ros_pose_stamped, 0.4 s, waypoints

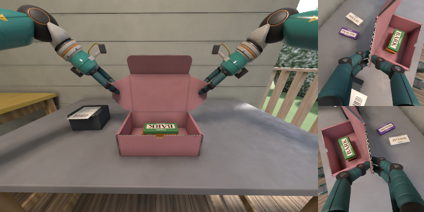R 588 -160 171, 27 58 -77, 92 -39 3, 0, tips 0 -8 144, 12 5 145, -12 6 146. L 585 159 173, 29 -57 -77, -91 -41 -4, 0, tips 0 7 144, 12 -6 146, -12 -8 146. Base. Head 0 22. Camera 201 0 266, 93 0 -37, 0 -100 0
right_pose: {position: {x: 0.5875, y: -0.1605, z: 0.1713}, orientation: {x: -0.779, y: -0.525, z: -0.293, w: 0.177}}
right_gripper: {position: 0.0000}
right_thumb: {thumb_x: 0.0000, thumb_y: -0.0085, thumb_z: 0.1441}
right_index: {index_x: 0.0115, index_y: 0.0046, index_z: 0.1454}
right_middle: {middle_x: -0.0115, middle_y: 0.0062, middle_z: 0.1462}
left_pose: {position: {x: 0.5851, y: 0.1593, z: 0.1731}, orientation: {x: 0.785, y: -0.518, z: 0.294, w: 0.171}}
left_gripper: {position: 0.0000}
left_thumb: {thumb_x: 0.0000, thumb_y: 0.0067, thumb_z: 0.1444}
left_index: {index_x: 0.0115, index_y: -0.0061, index_z: 0.1460}
left_middle: {middle_x: -0.0115, middle_y: -0.0080, middle_z: 0.1464}
base: {forward: 0.0000, left: 0.0000, turn_left: 0.000}
head: {pan: 0.001, tilt: 0.384}

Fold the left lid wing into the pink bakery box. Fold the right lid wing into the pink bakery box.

right_pose: {position: {x: 0.5739, y: -0.1510, z: 0.1714}, orientation: {x: -0.838, y: -0.423, z: -0.289, w: 0.187}}
right_thumb: {thumb_x: 0.0000, thumb_y: 0.0148, thumb_z: 0.1303}
right_index: {index_x: 0.0115, index_y: -0.0125, index_z: 0.1365}
right_middle: {middle_x: -0.0115, middle_y: -0.0135, middle_z: 0.1360}
left_pose: {position: {x: 0.5721, y: 0.1505, z: 0.1732}, orientation: {x: 0.843, y: -0.416, z: 0.292, w: 0.179}}
left_thumb: {thumb_x: 0.0000, thumb_y: -0.0172, thumb_z: 0.1290}
left_index: {index_x: 0.0115, index_y: 0.0131, index_z: 0.1361}
left_middle: {middle_x: -0.0115, middle_y: 0.0128, middle_z: 0.1361}
base: {forward: -0.0001, left: 0.0001, turn_left: 0.000}
